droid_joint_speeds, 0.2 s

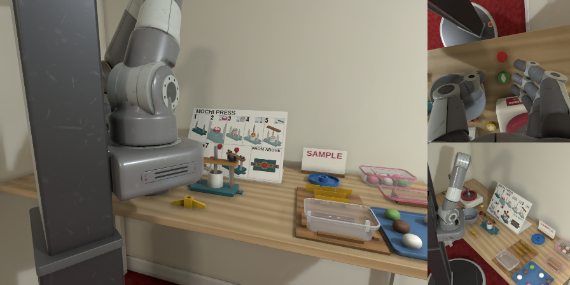R joints -33 26 57 132 -31 47 -20, 56 365 129, -17 -8 -98, -36 93 -1, 54, tips 0 -40 175, 30 38 178, 0 38 178, -30 38 178. Torso joints 780. Base. Camera -154 -510 355, 60 77 -21, 79 -61 1

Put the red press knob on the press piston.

[-0.35, 0.32, -0.17, -0.10, -0.19, -0.11, 0.09, 0.64, 0.000, 0.000, 0.000, 0.000, 0.000, 0.000, 0.000, 0.000, 0.000, 0.000, 0.000, 0.000, 0.000, 0.000, 0.000, 0.00]
